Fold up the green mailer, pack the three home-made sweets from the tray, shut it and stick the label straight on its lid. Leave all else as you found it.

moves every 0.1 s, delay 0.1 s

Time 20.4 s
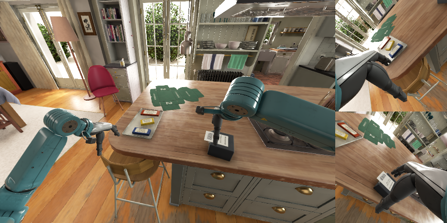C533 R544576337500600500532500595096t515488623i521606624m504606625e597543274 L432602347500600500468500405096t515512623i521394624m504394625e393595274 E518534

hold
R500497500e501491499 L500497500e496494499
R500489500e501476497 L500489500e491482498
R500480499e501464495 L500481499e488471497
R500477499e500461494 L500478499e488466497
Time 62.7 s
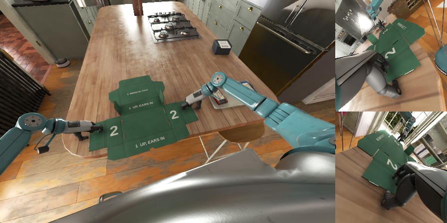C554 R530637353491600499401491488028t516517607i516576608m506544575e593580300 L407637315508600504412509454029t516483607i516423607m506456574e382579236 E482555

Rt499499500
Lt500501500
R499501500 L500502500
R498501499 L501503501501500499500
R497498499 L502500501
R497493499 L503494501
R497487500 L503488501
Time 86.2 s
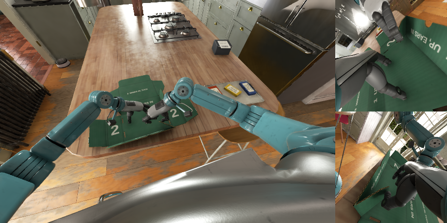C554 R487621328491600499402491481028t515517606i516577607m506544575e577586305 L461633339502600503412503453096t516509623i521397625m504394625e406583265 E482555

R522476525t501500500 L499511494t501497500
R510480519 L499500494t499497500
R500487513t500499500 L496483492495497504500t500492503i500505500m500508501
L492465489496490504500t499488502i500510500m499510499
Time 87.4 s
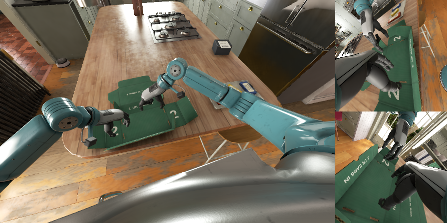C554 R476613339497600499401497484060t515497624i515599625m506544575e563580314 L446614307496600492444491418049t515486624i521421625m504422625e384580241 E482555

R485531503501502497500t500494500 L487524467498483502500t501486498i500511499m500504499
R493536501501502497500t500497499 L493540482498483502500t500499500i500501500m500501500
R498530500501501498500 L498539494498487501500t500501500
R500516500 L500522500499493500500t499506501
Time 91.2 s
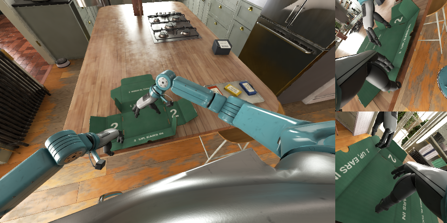C554 R472627340501600500401501486096t515488623i521606624m504602626e557583312 L442628297496599489466488407045t515484625i521423625m504423625e384584229 E482555

hold
R500503501500501500500t500502501i500498501m500501500 L499500499502501500500
R500513503500503499500 L497497496508502497500
R499522504500505499500m500499500 L495495494514503494500
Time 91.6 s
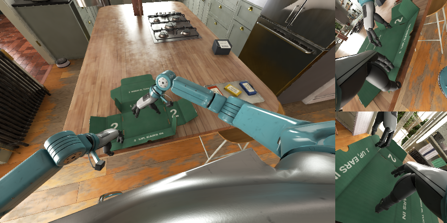C554 R472628340501600500401501487096t515488623i521605625m504605625e557583311 L442628297497600491466491407045t515484625i522423625m504423625e384584228 E482555

R499525503 L493494495518503493500e484482465
R500521501 L493494498517503494500i499500500
R503519500 L493495503513504495500
R504518500m498503502 L494496507509504496500
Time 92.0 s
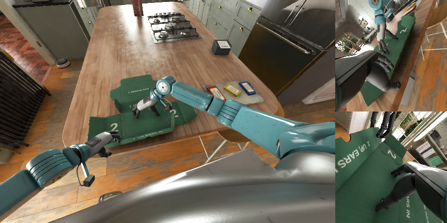C554 R471633342498600501400498490096t515489624i521604625m505602623e556586310 L439625297507598516461517410045t515484625i521423625m504423625e377577215 E482555

Rm498503503 L496498507505503497500
hold
Rm498504503 L499500502500500500500
Rm497504503
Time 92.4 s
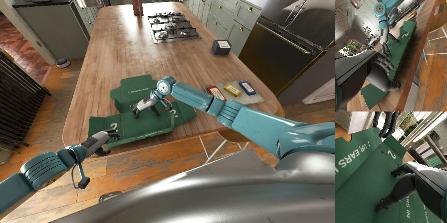C554 R471633342497600501401498490096t515490624i521604625m505602624e556586310 L438624299509597520459522412045t515484625i521423625m504423625e376575213 E482555

Rm497505502
Rm497505502 L497502507496501501500
Rm497506502 L494503515492502503500
L493499522491504504500
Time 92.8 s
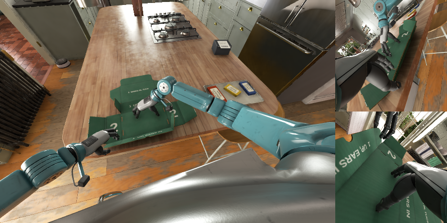C554 R471633342497600501401497490096t515490624i521604625m505603625e556586310 L437624301507599515458517411045t515484625i521423625m504423625e376576218 E482555

L494494523492506504500
Rt500499500m497506501 L495491523495511503500
L495493523498515501500
Rt500498499 L497495524499517500500t500499500
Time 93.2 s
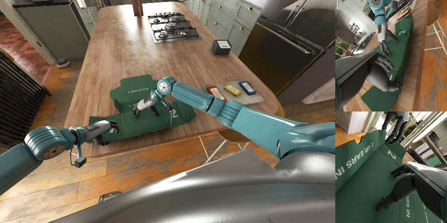C554 R471633342497600501401497490096t515491624i521604625m504604626e556586310 L435622309504600507444508417046t515484625i521423625m504423625e375573229 E482555

L501496524500518499500
Rt501497499m498506500 L507496523500519499500
L510496522500519500500
Rt501496499 L514497520500516500500t499498499
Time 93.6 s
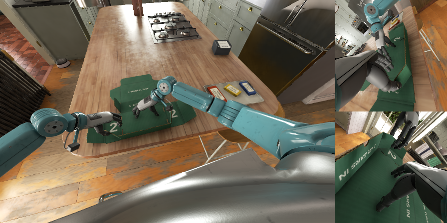C554 R471633342497600501401497490096t515492624i521604625m504604625e556586310 L438620318507600505424508435046t516484625i521423625m504423625e378572241 E482555

L516498519500512500500
Rt501495499m498506501 L519499515500509500500t499497499
L521499511500508500500t498497500
L524499506500508500500
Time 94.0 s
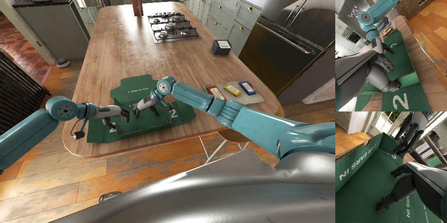C554 R471633342497600501401497490096t515491624i521604625m503604625e556586310 L446619323507600504416508447046t516484624i521423625m504423625e383574251 E482555

Rt501495498m499506500 L525499502500509500500
Rm499507500 L525501496500509500500
Rt501494498 L525502492500508500500
L524504487500508500500
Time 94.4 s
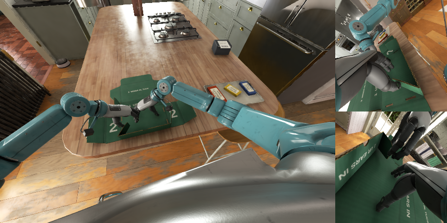C554 R471633342497600501400497490096t515491624i521604625m504604625e556586310 L457619321507600503410508458046t514484624i521423625m504423625e388575255 E482555

L521507482500507499500t500497500
R504518499m499507501 L506503492500503499500
L486494509500497500500t501497500
Rt501493498 L469482517500495500500
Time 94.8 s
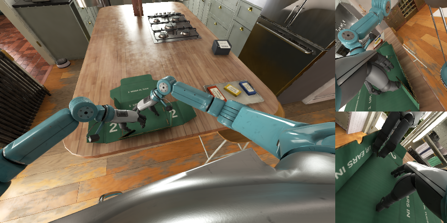C554 R471633342497600501400497491096t515491624i521604625m504604625e556586310 L460619318508600504408509462044t514482624i521423625m504423625e388576255 E482555

L461476512t501497500i500501500m500501500
L461478517499500501500t501495500i500505500m500505500
L464487530498500502500
L469494542498500502500t500496500i500505500m500505500
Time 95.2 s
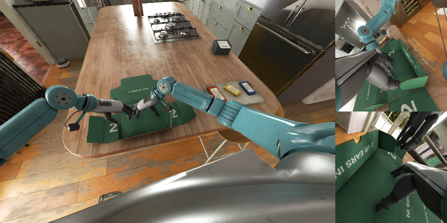C554 R471633342497600501400497491096t515490624i521604625m504604625e556586310 L444610326507600503409507460036t515478624i521427625m504427625e384570256 E482555

Rt502494498 L472497546499500503500t500499500i500501500m500501500
Rm499508500 L475500548499500503500t501492498i500505499m500502499
L477502549499500503500t500500499i500501500m500501500
L481510545499500503500t500495499i500504500m500502500
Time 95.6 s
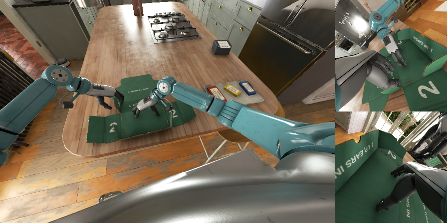C554 R471633342497600501400497491096t515490623i521604625m504604625e556586310 L434610345504600501408504460028t516473623i521431625m504430625e393565270 E482555

L485519537499500504500t499503501i500499501m500499501
L491519523t500500501i500501500m500501500
L496511510t500503501i500499500
Lm500501500
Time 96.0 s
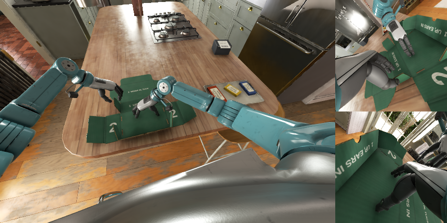C554 R471633342497600501401497490096t515490623i521604625m504604625e556586310 L430615355501600499408500460029t515474624i521431625m504430625e403562278 E482555

Rt502493498
Rt503493497
Rt502494497 L499501502
hold
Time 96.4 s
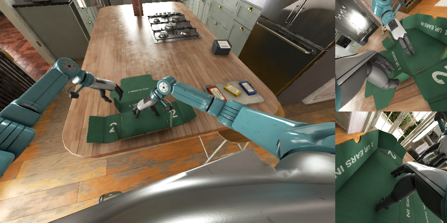C554 R471633342497600501401497490096t516490623i521604625m504604625e556586310 L430615355500600500408500460030t515476624i521431625m504431625e404562279 E482555

L498507503
Rt500494498 L498515503
L498520504
Rt501493497m499509500 L497520504
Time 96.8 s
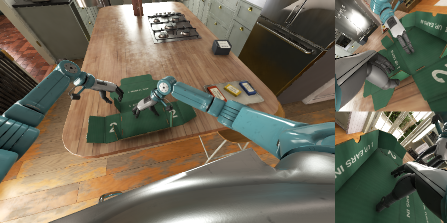C554 R471633342497600501400497491096t515490623i521604625m504604625e556586310 L429620356500600500408500460030t515476624i521431625m504431625e406563280 E482555

Rt503493497 L497515503
L498508502
hold
Lt500498500i500501500m500501500
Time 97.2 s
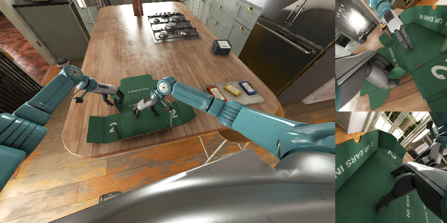C554 R471633342497600501401497491096t516490623i521604625m504604625e556586310 L429623356500600500408500460030t515476624i521431625m504431625e409563281 E482555

Rm498509500 Lt500495500i500505500m500505500
Rt502491496 Lt500495500
Rt502490496 Lt500495500i500505500m500505500
Rt502491496 Lt500495500i500505500m500505500
Lt500496500i500505500m500505500
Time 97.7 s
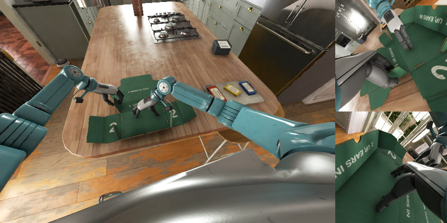C554 R471633342497600501401497490096t516490623i521604625m504604625e556586310 L429623356500600500408500460019t515470625i521436625m504436625e409563281 E482555

Rt502492497 Lt500495500i500506500m500505500
Rt502493497 Lt500495500i500506500m500505500
Rt502494497 Lt500495500i500506500m500505500
Rt502495497 Lt500495500i500506500m500505500
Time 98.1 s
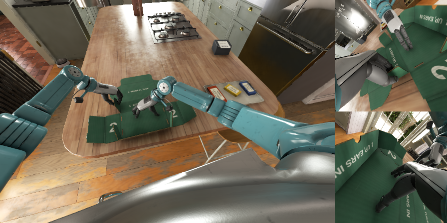C554 R471633342496600501401497490096t516489623i521604625m504604625e556586310 L429623356500600500408500460007t515464625i521443626m504442626e409563281 E482555

Lt500495500i500506500m500506500
Rt502496498 Lt500498499i500502499m500501499
Lt500494498i500503498m500502498
Lt501490496i500505497m500502498
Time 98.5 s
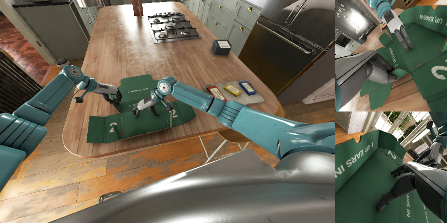C554 R471633342496600501401496490096t516491622i521604625m504605625e556586310 L429623356500600500408500460001t515463625i521448626m504445626e408563281 E482555

Li500502498
Li500501498
Rm498508501 Lt501491497
Li500503497
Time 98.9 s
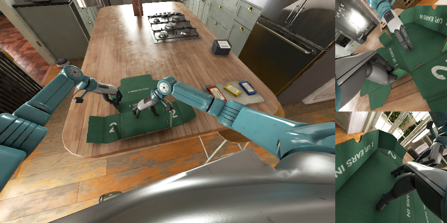C554 R471633342496600501401497490096t516491623i521604625m504606625e556586310 L429623356500600500408500460000t515462624i521448626m504445625e408563281 E482555

hold
hold
Rm499506501
hold
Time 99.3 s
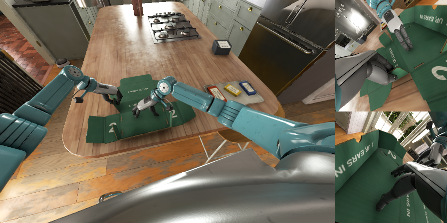C554 R471633342496600501401496490096t516492623i521604625m504607625e557586310 L429623356500600500408500460000t515461624i521447625m504445625e409563281 E482555

Rm499504500 L499501503
L498502503
Rm499503500
Rm499502501
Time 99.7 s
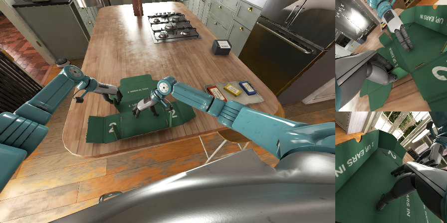C554 R471633342497600501401497491096t516492623i521604625m504608625e556586310 L429624356500600500408500460000t516461624i521447625m504445625e409563281 E482555

hold
Rm499501501
Rm499500501 L499501502
L501500502
Rm500499502 L503499500i499504499m500504499
L504497496
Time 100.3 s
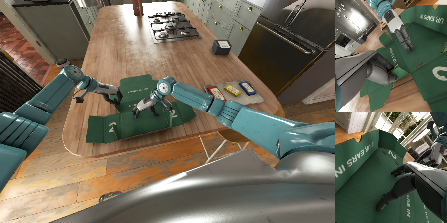C554 R471633342497600501401497490096t516491623i521604625m504607624e556586310 L430623356500600500408500460000t515461624i521447625m504445626e409564281 E482555

Rm500498502 L504495491e481503490
Rt502494498 L504494487499500500500e479504486
Rm499498502 L504495484e480506484
Rm499497502 L505498482e482508483
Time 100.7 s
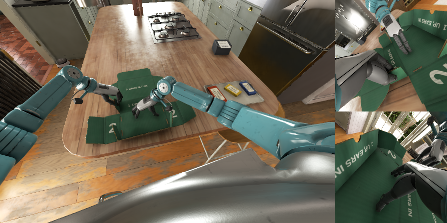C554 R471633341497600501401497490096t516490622i521604625m506606625e556586310 L431621351499600500408499460000t514461624i521447625m504445625e401565275 E482555

Rm497497503 L506500481e483507483
L506502481t504492497i500505498m501503498
Rm496496503 L506506481
L505510482
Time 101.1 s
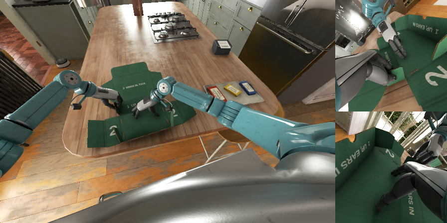C554 R471633341496600501401496489096t516488621i521604625m507607625e556586310 L433621345499600501408500460000t514461624i521448625m504447624e395568269 E482555

Rt501497499m495494503 L505513482
Rt501498499 L504518483
Rm494493503 L503524484t502492498m500501501
Rm494492502 L501530489496501500500
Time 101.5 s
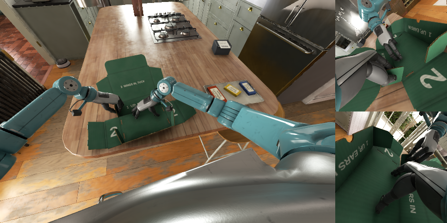C554 R470633342496600501401496489096t516488621i521604625m506608625e556586310 L435622340500600502408501460000t514461623i521448625m505448623e392570266 E482555

Rm494491502 L499536494495501499500
L496538497494500499500
Rm495490502 L493540498492500500500
Rm495489503 L489537500490500499500
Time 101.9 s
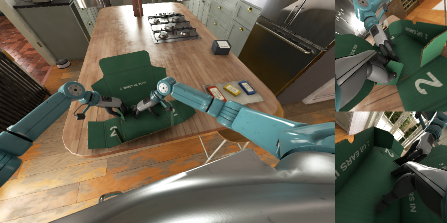C554 R470633342496600501401496489096t514489621i521604625m501609624e555586311 L437628338503600497408501461000t520455622i522441627m505446625e394573266 E482555

R505511503t503495498i500502499m498489503 L491530502490500498500
R506494503t503495498 L491530501489500498500
R506474503498503495500m500487503 L491531500489500499500
R495506504500500501500t499501502m503494501 L498503504500500500500
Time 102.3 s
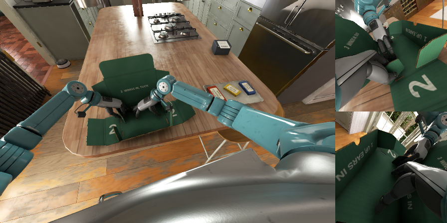C554 R472628341500600500400500491096t517484620i521606624m499599627e557585312 L436630339509599487408503461000t520456622i522443626m505448623e399572271 E482555

Rt498503503m504505499
Rm504508498
Rm502512498 L500508499
Rm502509498
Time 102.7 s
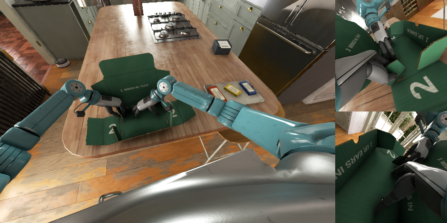C554 R471633341497600501401497490096t515487623i521606624m503604625e556586310 L437628339508599491408504461000t519458623i521444626m505447624e397572268 E482555

Rm502506499
Lt498496499
L498509497498500502500t497497500i499507498
Rt500501500 L497511496499499503500t497498500i500506498m499500500
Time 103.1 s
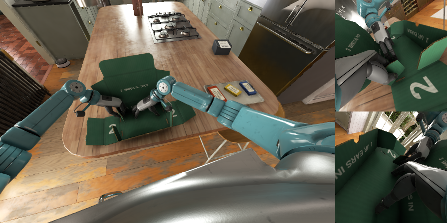C554 R471633341498600501401498490096t515487623i521606624m505609624e556586310 L437628339507599491408503460000t519458623i521444626m504447624e397572268 E482555

L495512496499499503500t497499500
Rt500502501m500499501 L494512495499498503500i500505499
Rt500501500 L495513495m501501500
Rt500501500m499498501 L495514496t498500500i499504499
